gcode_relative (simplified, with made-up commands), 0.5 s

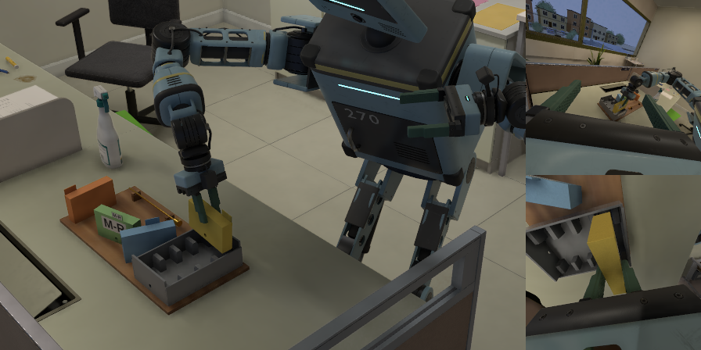R 513 -238 147, 7 24 -97, -96 27 0, 29. L 428 209 484, 53 -84 -7, -84 -54 8, 110. Base. Camera 1651 731 1164, -69 -49 -52, -56 83 -4

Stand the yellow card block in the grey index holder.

T1 G91 G1 X1.4 Y2.9 Z-13.7 A0.0 B0.0 C0.0 S20.6
